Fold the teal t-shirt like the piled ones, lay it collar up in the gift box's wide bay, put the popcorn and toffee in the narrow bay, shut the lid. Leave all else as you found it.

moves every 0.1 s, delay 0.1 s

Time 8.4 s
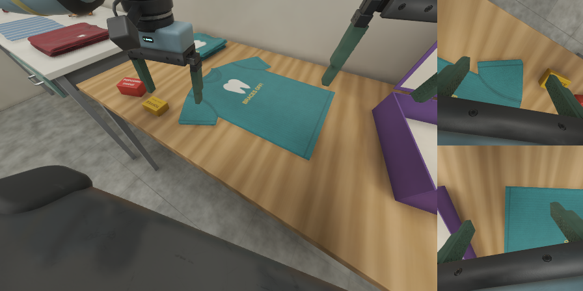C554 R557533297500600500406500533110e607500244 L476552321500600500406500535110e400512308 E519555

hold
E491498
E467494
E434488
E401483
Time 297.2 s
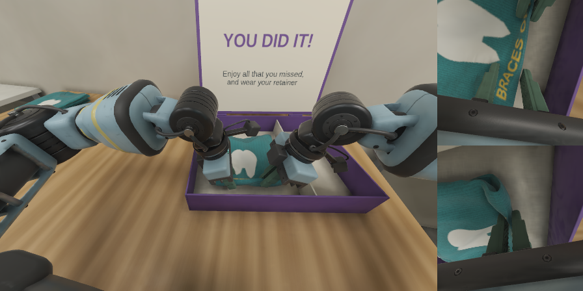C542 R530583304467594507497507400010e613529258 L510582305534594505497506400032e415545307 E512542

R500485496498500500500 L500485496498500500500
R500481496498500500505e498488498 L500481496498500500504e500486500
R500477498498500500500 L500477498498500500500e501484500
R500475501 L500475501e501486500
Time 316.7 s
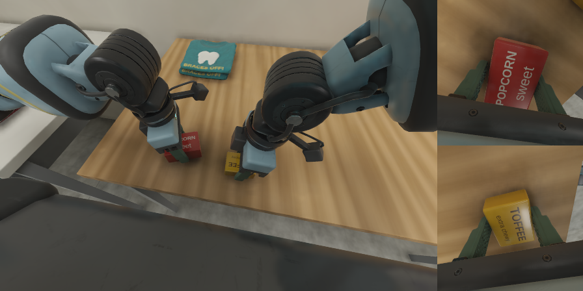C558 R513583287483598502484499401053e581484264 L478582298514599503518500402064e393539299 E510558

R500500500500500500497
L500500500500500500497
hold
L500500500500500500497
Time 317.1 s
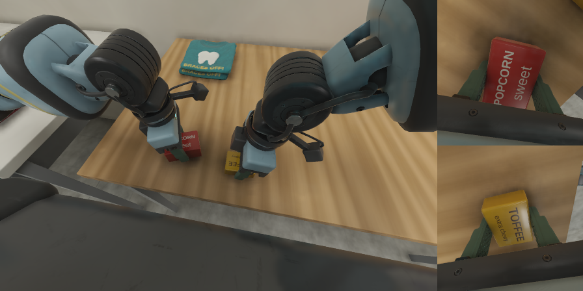C558 R513583287483598502484499401052e581484264 L478582298514599503518500402058e393539299 E510558

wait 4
R500497499 L500498500
R500493499 L500495500
R500486500e509500497 L500491500
R500481500501499500500e513501496 L500487499
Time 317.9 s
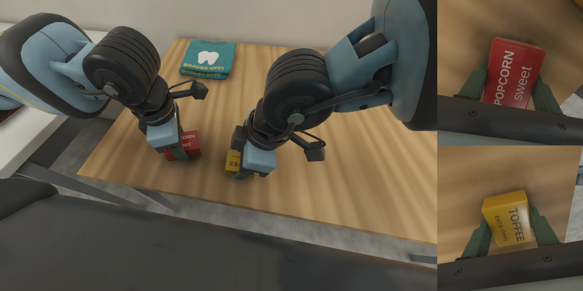C558 R513581286483598502484499401052e583484263 L478581298514599503518500402057e393538299 E510558

R501478501e514501495 L501483500
R503476504501499500500e515502495 L501481501499501501500
R507475511501498500500e520510499 L501480503499502501500
R511476518500497500500e524519503 L502480506500503500500
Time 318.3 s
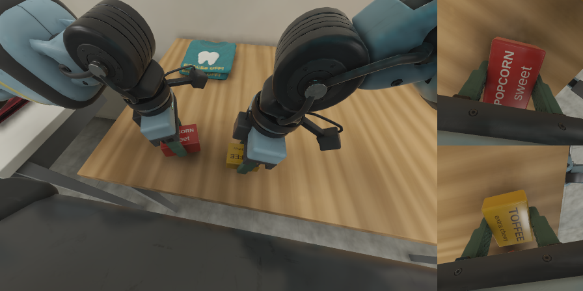C558 R514571288483598503486501401052e590486261 L478574298513599502517500402057e395534300 E510558

R515479524500497500500e523524506 L504481509500503500500
R516481526500498500500e521524506 L505482511500503500500
R516483526500498500500e514517504 L505482514500502500500
R516485525500497500500e507508501 L505483515500502500500
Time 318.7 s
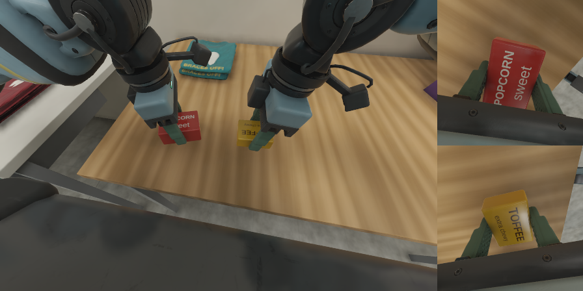C558 R520563296483598503489501401052e597493263 L480566302513599502513500401057e397531301 E510558

R515487524500497500500 L505485515500503500500
R515489524500498500500 L505487514500503500500
R515489525500498500500 L506488515500503500500
R516489525500498500500e502509505 L506488515500503500500
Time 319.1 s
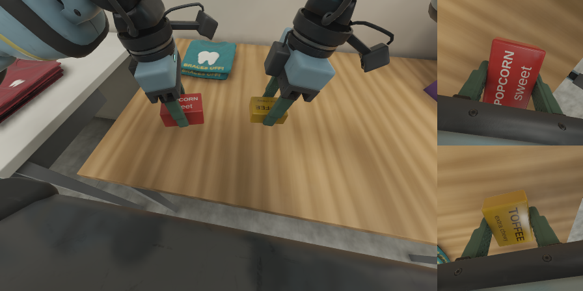C558 R528556308482598501494500400052e600497264 L482559309513599501509500400057e402528303 E510558

R516491526501498500500e503514507 L506489516500503500500
R517492526501498500500e500512507 L507490517501503499500
R517493526500498500500 L508491518501503500500
R517494526500498499500 L508492518500503500500e511493503
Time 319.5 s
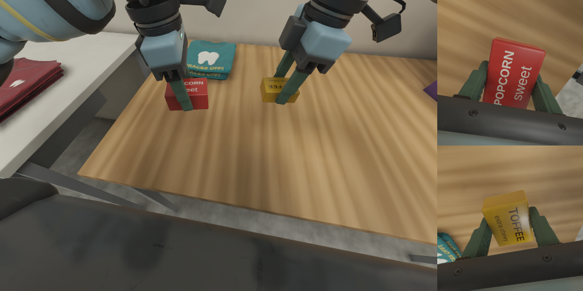C558 R535552320482598501497500400052e600502266 L485554316514599501504500400057e406525304 E510558

R515497523500498499500 L507494516500502500500
R512498519501498500500 L505495514500502500500
R508499513 L503498509
R505499508 L503498505
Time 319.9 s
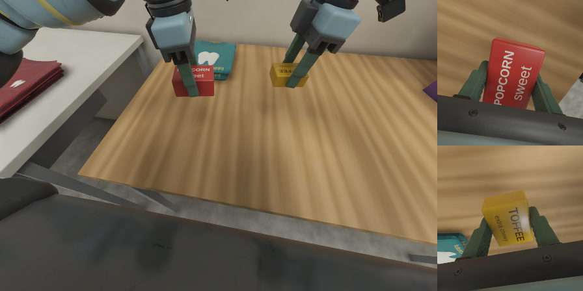C558 R541552328483598500500500400052e598504268 L488552322513599500501500400057e410524305 E510558

R502500503 L501499502
hold
hold
R500499500
E500498
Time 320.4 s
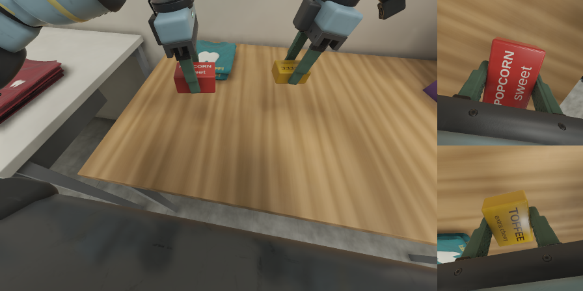C558 R543551330483598501500501400052e598504269 L489552324513599500501500400057e410524306 E510558

E494481
E484455
E476431
R500500500 E474425
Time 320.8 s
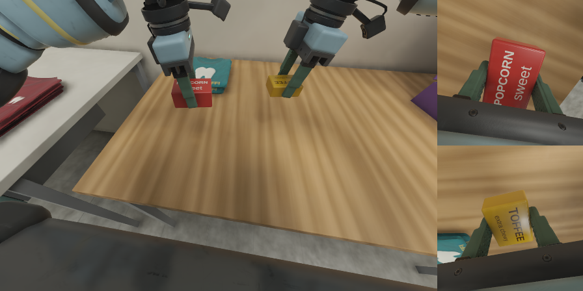C549 R538554330482598500505501400052e596507272 L484555321513599501506500400057e407527299 E507549

E480443
hold
hold
hold
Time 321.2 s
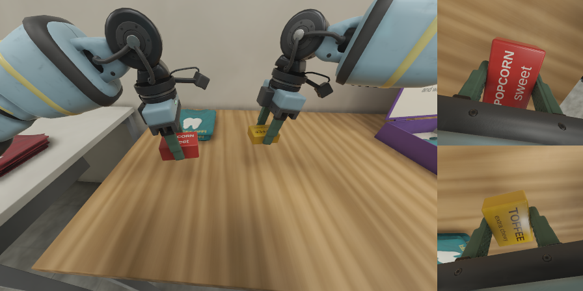C538 R531558331483598499512501401052e593511276 L478559318513599501513500401057e402531290 E503538

hold
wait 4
B500498500
B500496500
L501500500500501500500 B501495500
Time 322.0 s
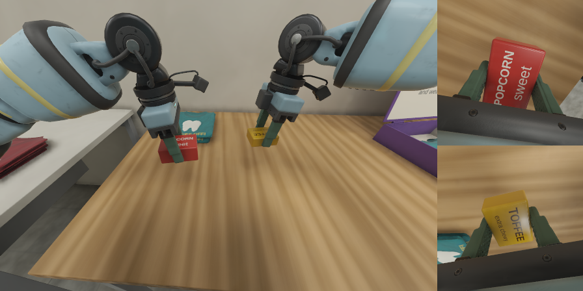C538 R531558331483598499512501401052e593511276 L478559318513599501513500401057e403531290 E503538

B501494500
B501492500
B501490500
B501488500
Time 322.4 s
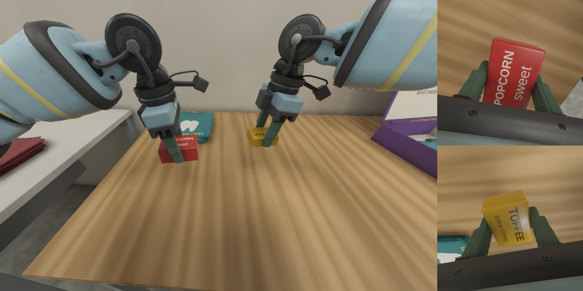C538 R531558331483598499512501401052e594511276 L478559318513599501512500401057e403531290 E503538

B501487500
B501486500
B501484500
B501483500
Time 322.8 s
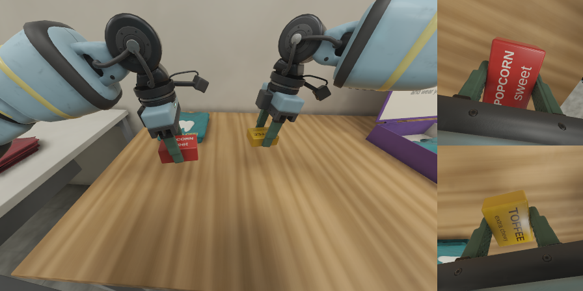C538 R531558331483598499512501401052e594511276 L478559318513599501512500401057e403531290 E503538

B502481500
B502480500
B502478500
B502477499
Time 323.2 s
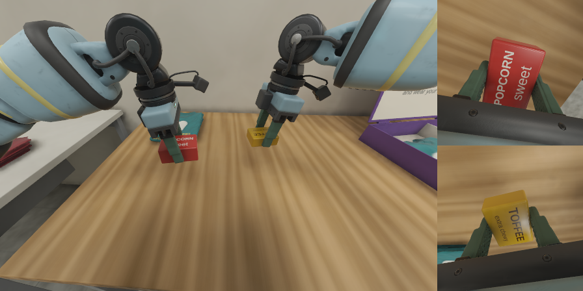C538 R531558331483598499512501401052e594511276 L478559318513599501512500401057e404531290 E503538

B502476499
B502475500
B503473500
B503472500
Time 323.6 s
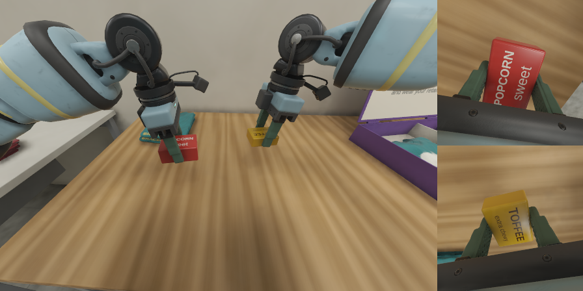C538 R531558331483598499512501401052e594511276 L478559318513599501512500401057e404531291 E503538

B503471500
B503470500
B503469500
B502468500
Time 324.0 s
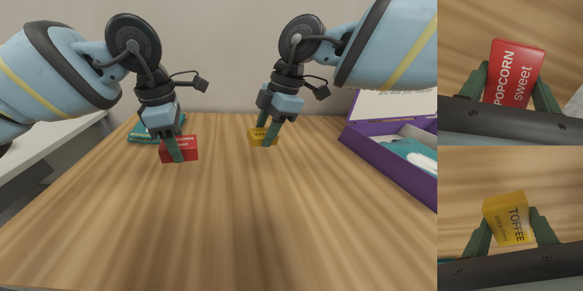C538 R531558331483598499512501401052e595511276 L478559318513599501512500401057e404531290 E503538

B503466500
B503465500
B503465500
B503464499
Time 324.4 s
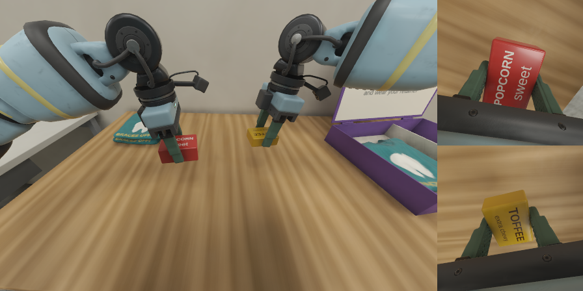C538 R531558331483598499512501401052e595511276 L478559318513599501512500401057e404531290 E503538

B503463499
B503463500
B504462500
B504462500
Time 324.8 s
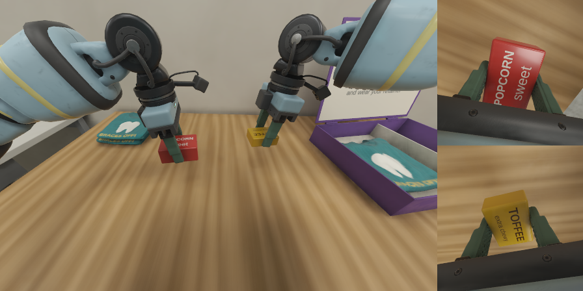C538 R531558331483598499512501401052e593511276 L478559318513599501512500401057e402531290 E503538

B504461500
B503460500
B503460500
B504460500
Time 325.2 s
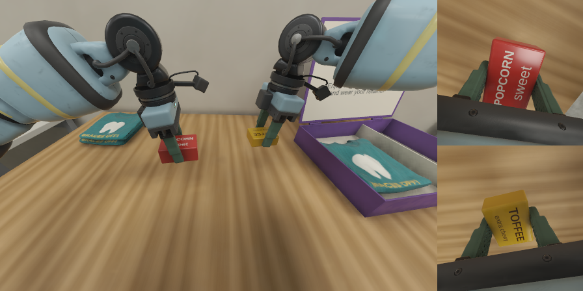C538 R531558331483598499512501401052e595511276 L478559318513599501512500401057e405531290 E503538

B504460500
B504459499
B504459499
B503460500
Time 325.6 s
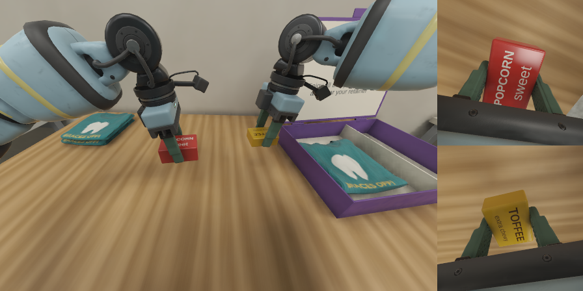C538 R531558331483598499512501401052e595511276 L478559318513599501512500401057e405531290 E503538

B503460500
B504459500
B504459500
B504459500
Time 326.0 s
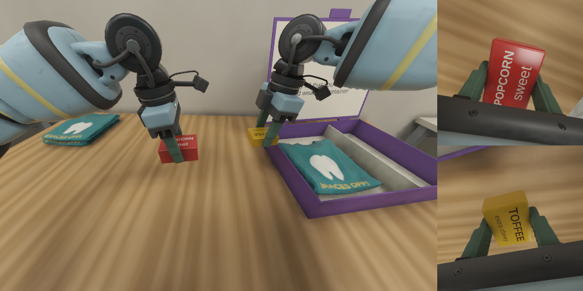C538 R531558331483598499512501401052e595511276 L478559318513599501512500401057e405531290 E503538

B504460500
B503460500
B503461499
B504461499
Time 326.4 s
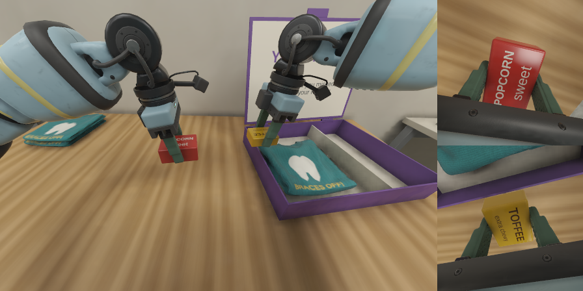C538 R531558331483598499512501401052e595511276 L478559318513599501512500401057e405531290 E503538

B504461500
B503462500
B503463500
B503463500
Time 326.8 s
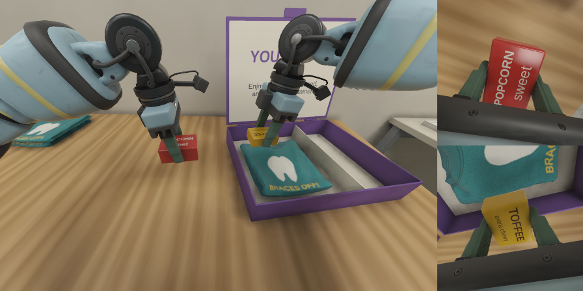C538 R531558331482598499512501401052e595511276 L478559318513599501512500401057e404531290 E503538

B503463500
B503464500
B504465500
B504467500
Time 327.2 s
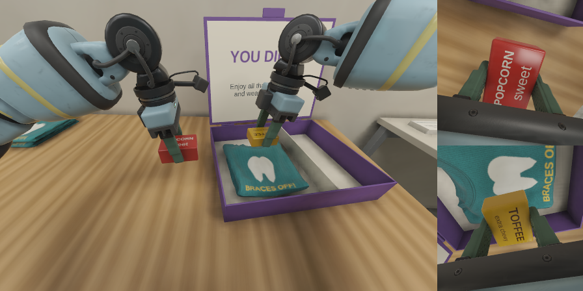C538 R531558331482598499512501401052e594511276 L478559318513599501512500401057e404531291 E503538

B503468500
B502468499
B502469499
B503471500
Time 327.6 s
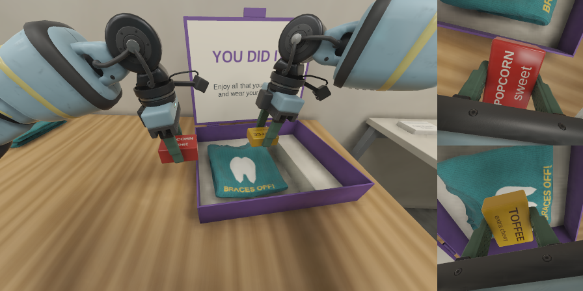C538 R531558331483598499512501401052e594511276 L478559318513599501512500401057e404531290 E503538

B503472500
L499500501 B503473500
B502474500
B502475500
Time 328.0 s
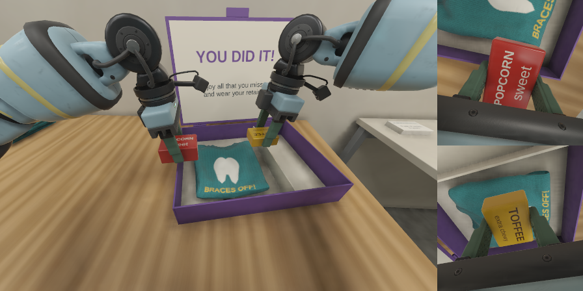C538 R531558331483598499512501401052e593511276 L478559318513599501512500401057e402531290 E503538

B502476500
B502478500
B502479500
B502480500
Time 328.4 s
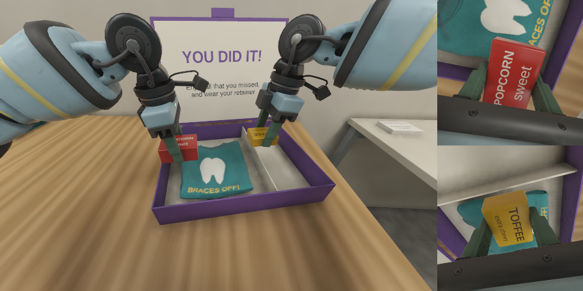C538 R531558331482598499512501401052e594511276 L478559318513599501512500401057e403531290 E503538

B502482500
B501484500
B501485500
B501487500
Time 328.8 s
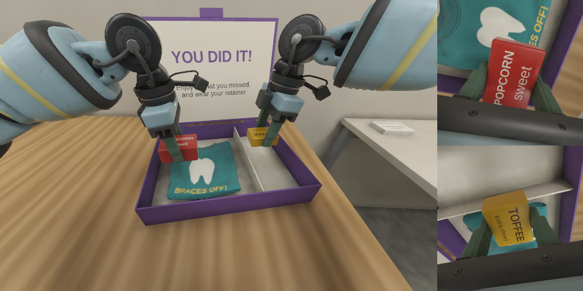C538 R531558331482598499512501401052e593511276 L478559318513599501512500401057e403531290 E503538

B501488500
B501489500
B501491500
B501493500
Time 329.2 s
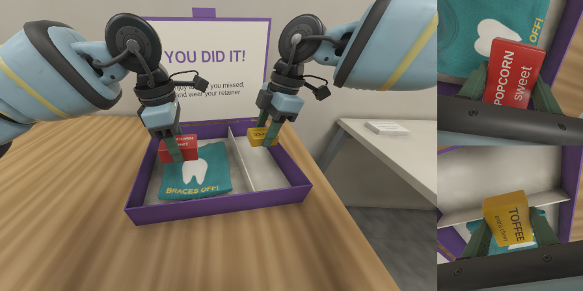C538 R531558331483598499512501401052e593511276 L478559318513599501512500401057e402531290 E503538

B501494500
B500496500
B500497500
hold
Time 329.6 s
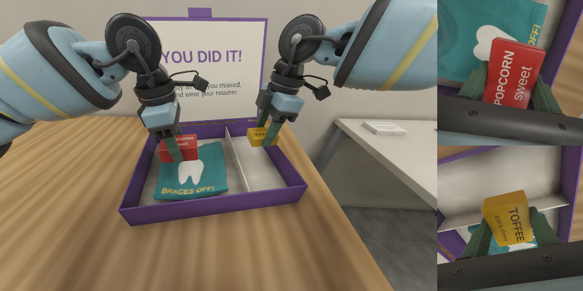C538 R531558331482598499512501401052e593511276 L478559318513599501512500401057e402531290 E503538

hold
hold
hold
hold
R500500503
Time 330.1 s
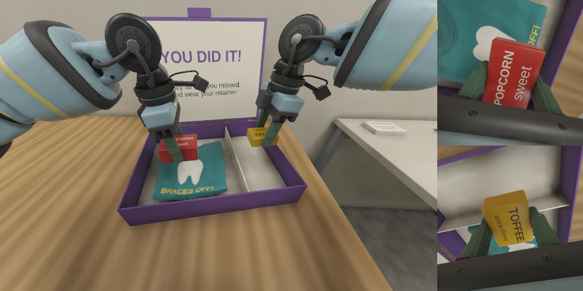C538 R531558331483598499512501401052e593511276 L478559318513599501512500401057e402531290 E503538

R500500507
R500501513
R500502518
R500503521500499500500
